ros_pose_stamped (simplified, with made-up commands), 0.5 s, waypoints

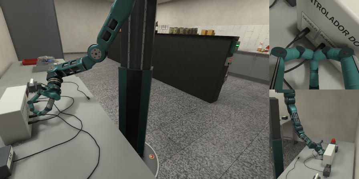R 363 -364 50, 69 -17 -70, -37 -92 -14, 0, tips 0 -10 137, 5 3 134, -9 5 138. Base. Camera 750 168 421, -90 -18 -41, -21 98 5
pose: {position: {x: 0.3630, y: -0.3643, z: 0.0500}, orientation: {x: 0.901, y: -0.200, z: 0.384, w: 0.007}}
gripper: {position: 0.0003}
thumb: {thumb_x: 0.0000, thumb_y: -0.0096, thumb_z: 0.1372}
index: {index_x: 0.0048, index_y: 0.0028, index_z: 0.1339}
middle: {middle_x: -0.0087, middle_y: 0.0051, middle_z: 0.1378}
base: {forward: 0.0000, left: 0.0000, turn_left: 0.000}

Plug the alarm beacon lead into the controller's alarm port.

pose: {position: {x: 0.3616, y: -0.3611, z: 0.0500}, orientation: {x: 0.899, y: -0.199, z: 0.390, w: 0.010}}
gripper: {position: 0.0080}
thumb: {thumb_x: 0.0000, thumb_y: 0.0084, thumb_z: 0.1223}
index: {index_x: -0.0111, index_y: -0.0071, index_z: 0.1181}
middle: {middle_x: 0.0143, middle_y: -0.0080, middle_z: 0.1148}
